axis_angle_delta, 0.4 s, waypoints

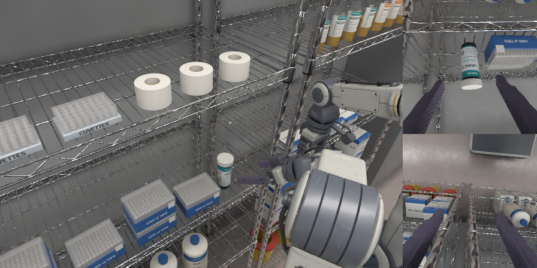R 553 -254 123, 0 0 -100, 0 100 0, 80. L 615 -92 137, 77 8 -64, -11 99 0, 80. Camera 238 357 711, 64 -46 -61, -58 -81 1

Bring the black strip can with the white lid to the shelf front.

done
